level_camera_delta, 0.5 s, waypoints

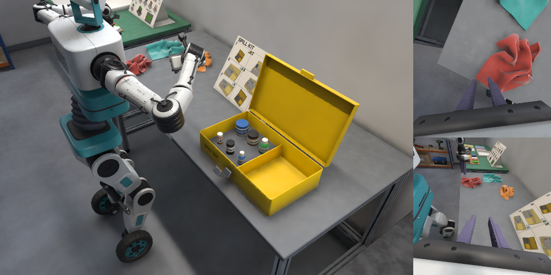R -113 718 1281, -25 64 72, 94 0 33, 37. L -549 910 1806, 0 100 0, 94 0 -33, 34. Base. Camera 994, -1 65 76, 100 1 0

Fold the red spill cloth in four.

R500500500 L500558501500500500500 B500500500
